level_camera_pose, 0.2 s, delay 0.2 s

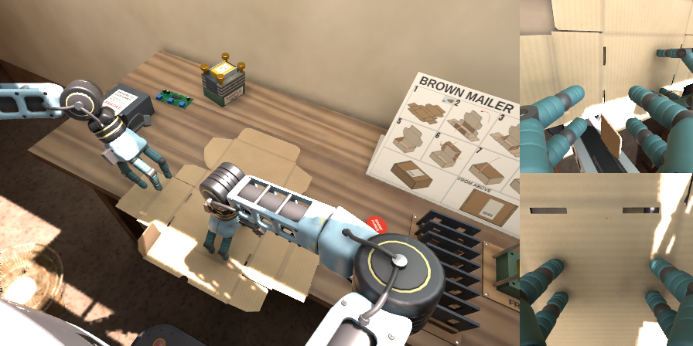R -41 654 289, 0 100 1, -43 2 -90, 80, tips 19 -48 131, 19 49 131, -19 49 131, -19 -48 131. L -220 568 389, 45 86 -22, 78 -50 -37, 41, tips 19 28 131, 19 -28 131, -19 -28 131, -19 28 132. Base. Camera 1512, 4 81 59, 100 -5 0
R490664322500600501457502410080t500500500i500500500m500500500r500500500 L445642347545586478578450463041t500500500i500500500m500500500r500500500 B500500500

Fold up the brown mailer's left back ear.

R490664322506599515458516411081t499500500i500501500 L450655372545587479578450463041t500500499m500501500
